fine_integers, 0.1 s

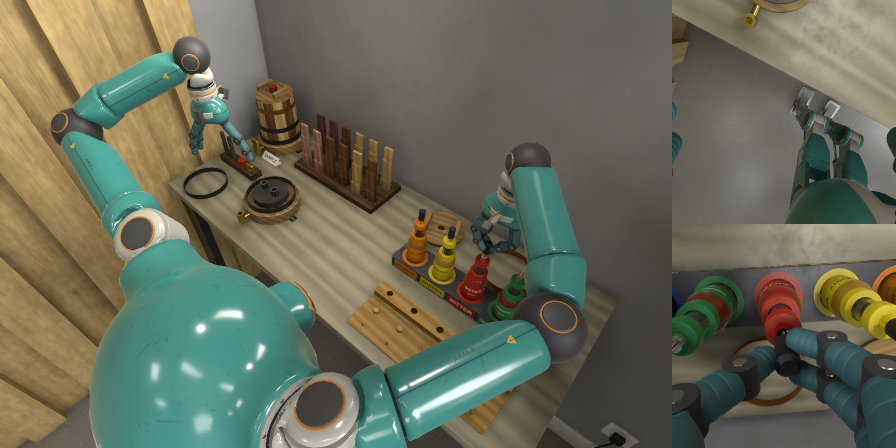R 573 -201 1053, 0 6 -100, 0 100 6, 4, tips 0 -12 145, 12 9 146, -12 10 146. L 306 399 1173, 0 0 -100, 42 -91 0, 126, tips 0 75 145, 12 -74 147, -12 -74 147. Base. Camera -46 -370 1726, 47 51 -72, 70 -72 -5
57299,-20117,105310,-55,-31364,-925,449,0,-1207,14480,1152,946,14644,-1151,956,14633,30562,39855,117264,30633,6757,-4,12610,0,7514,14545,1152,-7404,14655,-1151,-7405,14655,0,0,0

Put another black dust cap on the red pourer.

57299,-20117,104310,-51,-31369,-929,0,0,-437,14136,1151,260,14358,-1152,363,14417,30574,39854,117261,30634,6757,-6,12610,0,7514,14544,1151,-7404,14655,-1151,-7404,14655,-2,-1,1
